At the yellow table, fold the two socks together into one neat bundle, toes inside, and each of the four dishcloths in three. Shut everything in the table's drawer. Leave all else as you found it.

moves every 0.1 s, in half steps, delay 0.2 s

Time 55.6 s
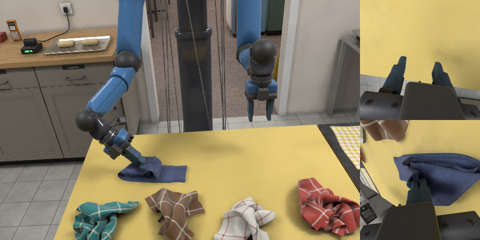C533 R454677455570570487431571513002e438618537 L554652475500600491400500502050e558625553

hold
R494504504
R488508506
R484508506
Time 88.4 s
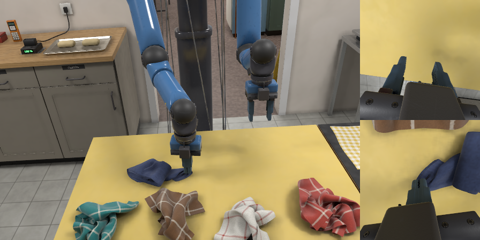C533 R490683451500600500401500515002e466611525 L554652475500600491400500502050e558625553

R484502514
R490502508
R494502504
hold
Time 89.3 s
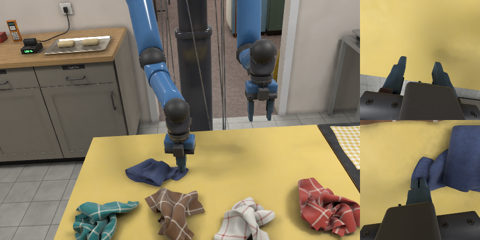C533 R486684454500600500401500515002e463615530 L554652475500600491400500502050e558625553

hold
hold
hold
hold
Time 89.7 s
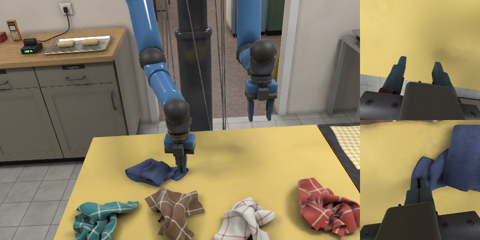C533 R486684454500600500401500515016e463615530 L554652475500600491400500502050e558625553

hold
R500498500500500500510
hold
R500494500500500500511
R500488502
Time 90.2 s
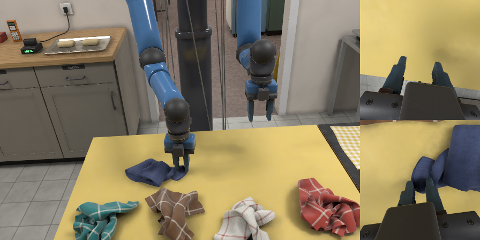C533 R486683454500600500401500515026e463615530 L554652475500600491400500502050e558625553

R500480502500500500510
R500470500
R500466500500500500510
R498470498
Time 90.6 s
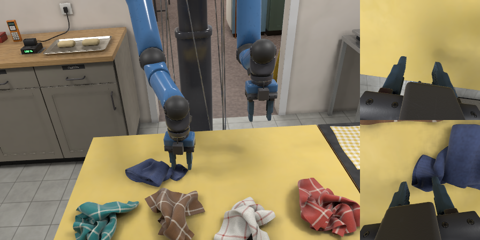C533 R486680454500600500401500515047e463615531 L554652475500600491400500502050e558625553

R494474492500498500509
R490476486
R488478480500496500510
R484480474500494500500
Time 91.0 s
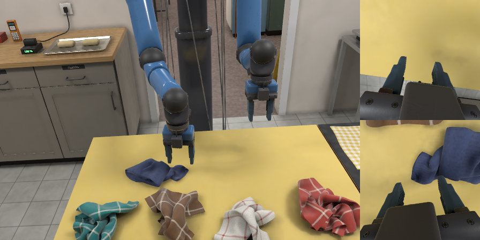C533 R485674453500600500401500514066e463614530 L554652475500600491400500502050e558625553

R484484474500494500504
R486490480
R490494488500498500500
hold
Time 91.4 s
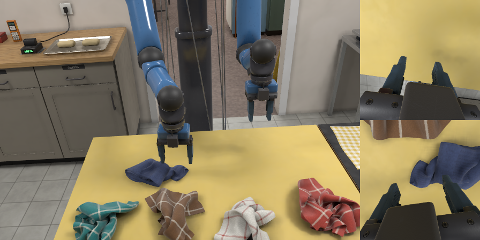C533 R482670448500600500401500511080e462612526 L554652475500600491400500502050e558625553

R500498500
hold
hold
R502504502500508500496
R506508504500518500489
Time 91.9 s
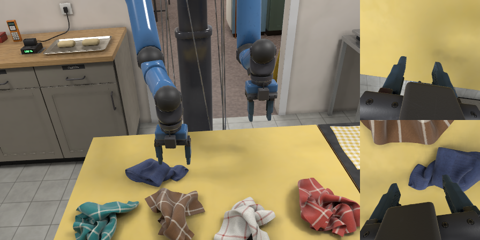C533 R481669447500600500400500510080e462611524 L554652475500600491400500502050e558625553

R508510504500528500500
R510512506500532500482
R510512508500532500500
R508514506500532500493
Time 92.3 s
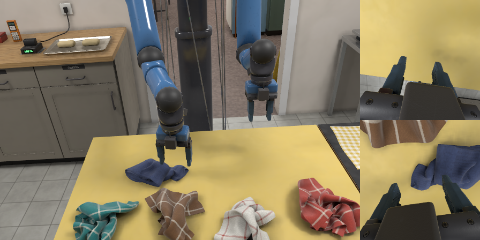C533 R482671447500600500403500523072e463612525 L554652475500600491400500502050e558625553

R508514504500530500500
R508514504500526500493
R506514504500522500500
R504514504500520500492
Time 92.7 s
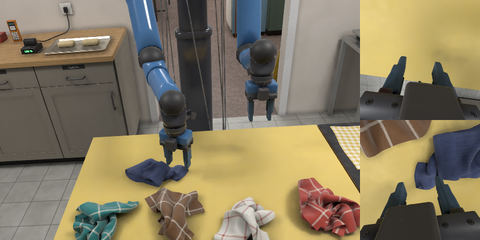C533 R484674448500600500411500545055e463612526 L554652475500600491400500502050e558625553

R504514504500516500500
R504514504500510500496
R502514502500506500500
R500514500
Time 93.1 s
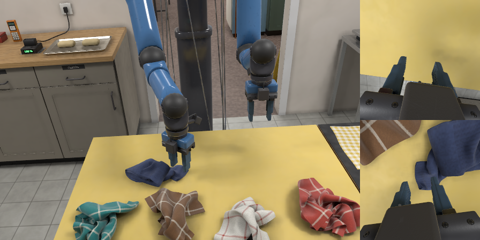C533 R485677449500600501419500559040e464612526 L554652475500600491400500502050e558625553

R500516500
R500516500
R500514500
R500514500
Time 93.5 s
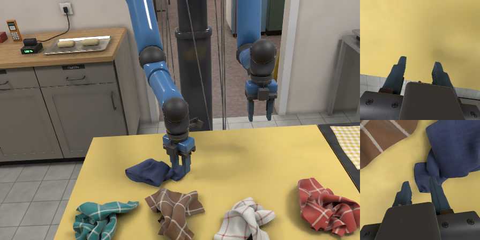C533 R485681449500600501421499561036e464612525 L554652475500600491400500502050e558625553

R500516500
R500514500
R500510500
R500508500
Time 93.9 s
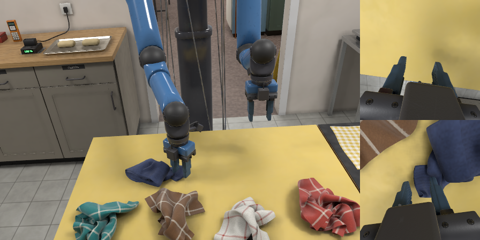C533 R485684449500600501421499561036e464611525 L554652475500600491400500502050e558625553

hold
hold
hold
R500502502500500500496
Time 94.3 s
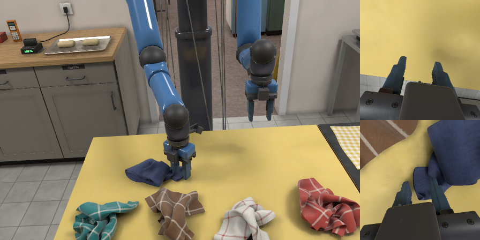C533 R485686449500600501421499561036e464611524 L554652475500600491400500502050e558625553

R498502504500500500491
R496502504
R496502504500500500491
R496502502500500500493
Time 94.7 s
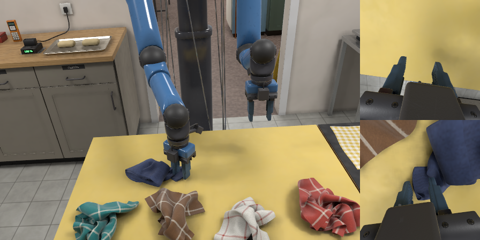C533 R485686450500600501421499561027e464612525 L554652475500600491400500502050e558625553

R496502502500500500493
hold
R498500504
R498500504500500498496
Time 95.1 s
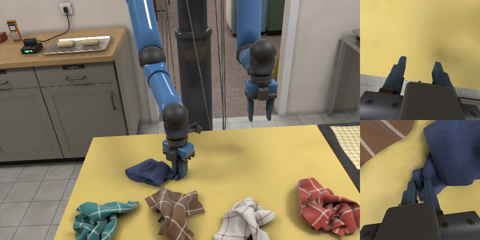C533 R484686450499600500421499561016e464612525 L554652475500600491400500502050e558625553

R498502502
hold
hold
R498502502500500500497
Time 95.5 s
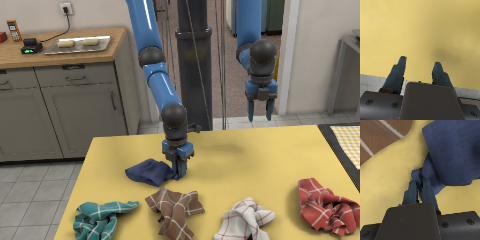C533 R484686450500600500421500561012e463612526 L554652475500600491400500502050e558625553

R498502502500500500497
hold
R500500500500500500497
hold
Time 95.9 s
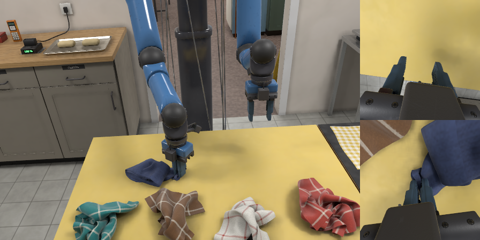C533 R484686451500600500421500561009e463613526 L554652475500600491400500502050e558625553

R500502500500500500504
R500502500500500500495
hold
hold
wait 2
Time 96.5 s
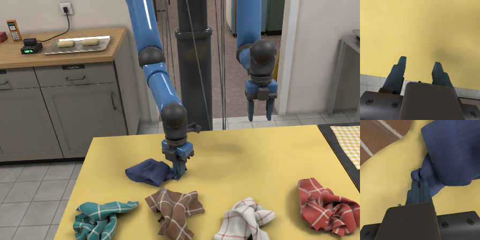C533 R484686451500600500421500561003e463613526 L554652475500600491400500502050e558625553

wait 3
R498496500500498500500
R496492498500494500500
R494486496500490500500
R492482494500488500500
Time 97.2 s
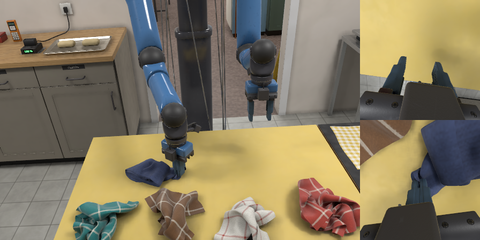C533 R483685451500600500419500559003e463613527 L554652475500600491400500502050e558625553

R492480496500486500500
R492480496500486500500
R492480496500486500500
R494480494500486500500
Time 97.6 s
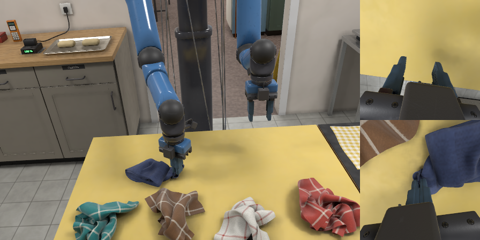C533 R482682450500600500414500552003e462613526 L554652475500600491400500502050e558625553

R496484496500490500500
R496488496500494500500
hold
hold
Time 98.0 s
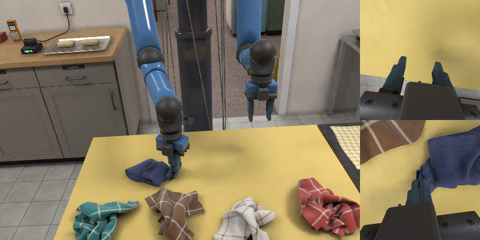C533 R480679449500600501410500544003e462613526 L554652475500600491400500502050e558625553

hold
R498488500
R494480500
R494478498
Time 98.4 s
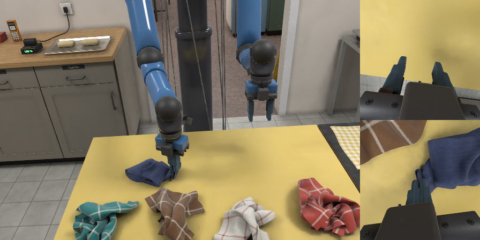C533 R480678448500600501410500544003e462612526 L554652475500600491400500502050e558625553

R494478498
R498480498498498502500
R500488500
hold
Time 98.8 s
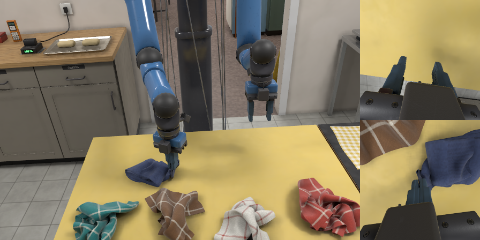C533 R479675448500600501410500543003e461613526 L554652475500600491400500502050e558625553

hold
R500490500
R498482500
R498478500
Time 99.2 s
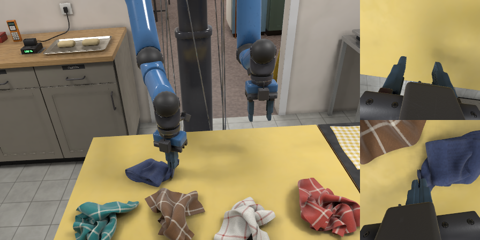C533 R479674448500600500410499543003e461612526 L554652475500600491400500502050e558625553

R498478500
R500482500
hold
hold
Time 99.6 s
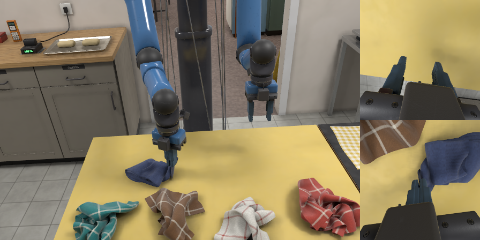C533 R478672447500600501410499543003e461612526 L554652475500600491400500502050e558625553

hold
R500484502
R500478502
R502476502
R502478502
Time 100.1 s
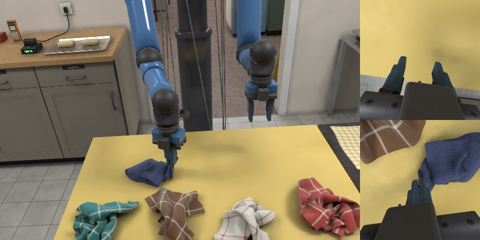C533 R478670447500600500410499543003e461612526 L554652475500600491400500502050e558625553

R502482504
hold
hold
R502484504
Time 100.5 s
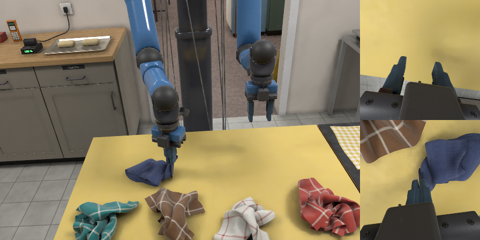C533 R478669447499600500410499543003e461612526 L553652474500600492400500502050e558625553

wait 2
R502480502
R502474504
R502472504
R502470504
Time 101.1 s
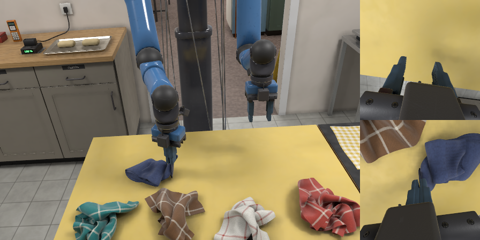C533 R478669447499600500410499543003e461612526 L553652474500600492400500502050e558625553

hold
R504476504
hold
hold
R504472504
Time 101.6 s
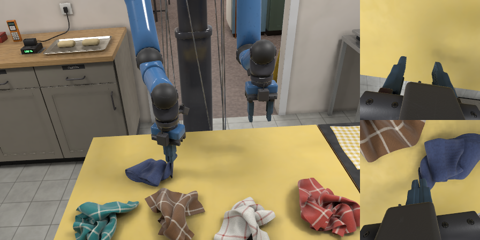C533 R478667447499600500410499543002e461613526 L553652474500600492400500502050e558625553

R504468504
R504466504
R504464504
hold
hold
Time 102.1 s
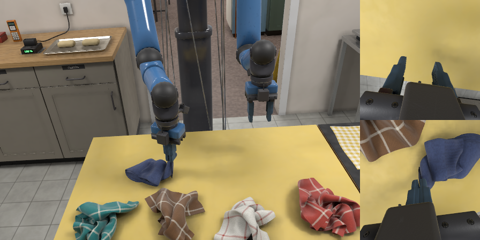C533 R478666447499600500410499543002e461613526 L553652474500600492400500502050e558625553

hold
hold
hold
R502470504
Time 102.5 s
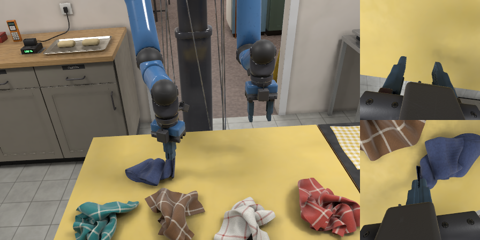C533 R478665447499600500410499543002e461612526 L553652474500600492400500502050e558625553

R502464504
R504466504
hold
hold
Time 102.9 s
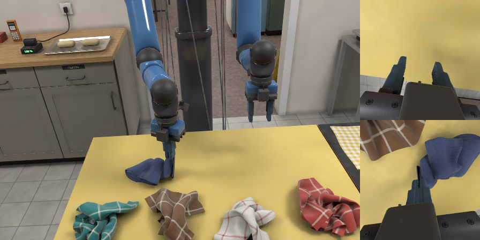C533 R478663447499600500410499543002e461612526 L553652474500600492400500502050e558625553

hold
R502464504
R500458502
R502460502
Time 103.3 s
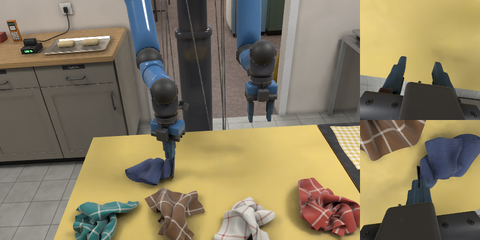C533 R478663447499600500410499543002e461612526 L553652474500600492400500502050e558625553

R504462502
hold
hold
R506456506
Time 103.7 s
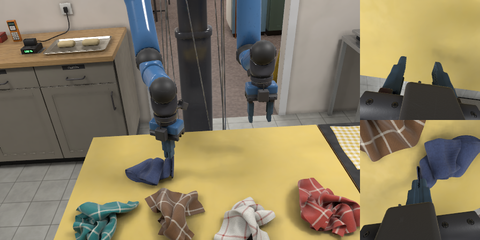C533 R477662446499600500410499543002e461612525 L553652474500600492400500502050e558625553

R506450506
R506452504
hold
hold
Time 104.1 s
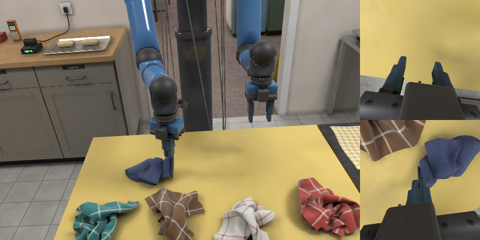C533 R477661446499600500410499543002e461612526 L553652474500600492400500502050e558625553

hold
R504454506
R504448506
R506452504
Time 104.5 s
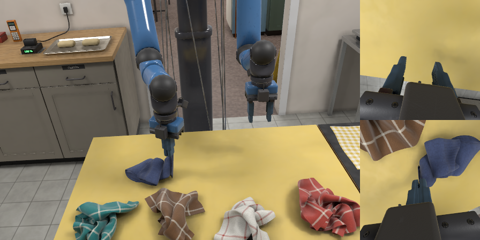C533 R477661446499600500410499543002e461612525 L553652474500600492400500502050e558625553

hold
hold
R506458506
hold
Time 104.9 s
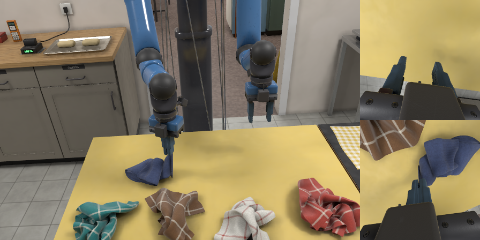C533 R477659446498600500410499543002e461612525 L553652474500600492400500502050e558625553

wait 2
R506466508498498496500
R504476510496496496500
R504486514492494498500
R504496518488492500500
R504502520484490500500
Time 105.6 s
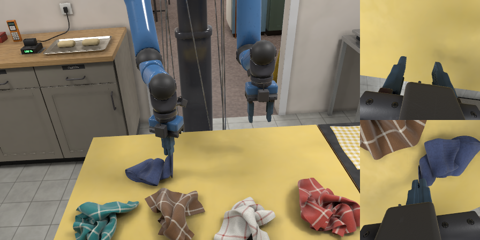C533 R477660447499600497409501541002e461614528 L553652474500600492400500502050e558625553

R502504520482488500500
R502504522480488500500
R500504526478488502500
R500506528474486504500
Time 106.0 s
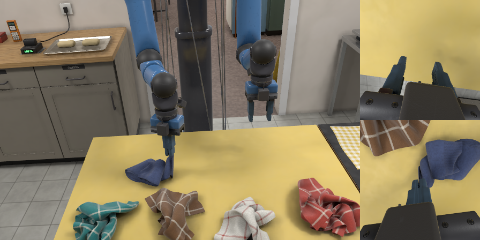C533 R478664450499599483406505533002e459619539 L554652475500600491400500502050e558624554

R502506530472486504500
R500504532472486504500
R500506532472486504500
R500508530472488506500
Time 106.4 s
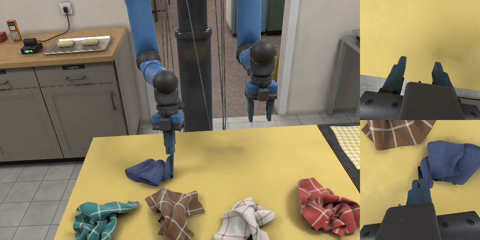C533 R478666454499594466403508524002e457623551 L554652475500600491400500502050e558625554

R500510530472488508500
R500510530472488508500
R500512530474488508500
R500512532474488508500
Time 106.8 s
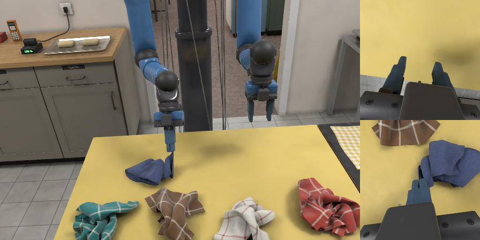C533 R478668459499585447401507513002e453626566 L554652475500600491400500502050e558625553

R500512530474490508500
R500510526480492508500
R500508524486494506500
R500504520
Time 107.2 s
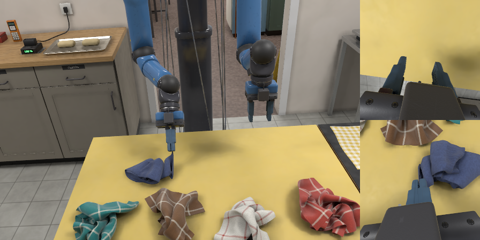C533 R478671463499572430400503504002e448626579 L554652475500600491400500502050e558625553

hold
hold
hold
R498496520
R498494526
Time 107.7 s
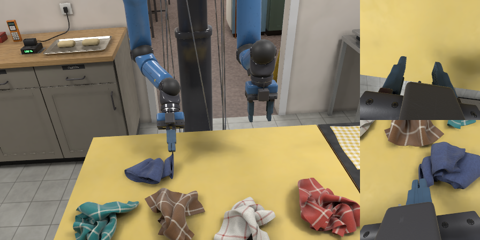C533 R478673465499566425400500501002e447626582 L554652474500600491400500502050e558625553

R500494528
R500494530
hold
hold
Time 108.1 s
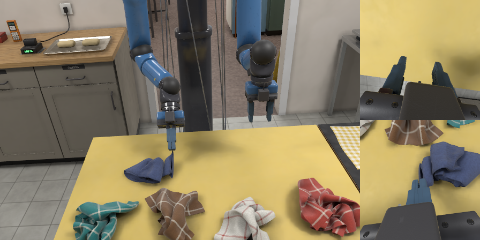C533 R478672467499566425400500501002e446626584 L554652474500600492400500502050e558625553

hold
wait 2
R500492524
R500490528
R500490530
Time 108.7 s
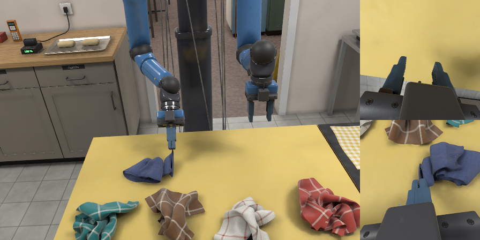C533 R478672467499566425400500501002e445626585 L554652474500600492400500502050e558625553

R498488528
R498490524
hold
R500496518
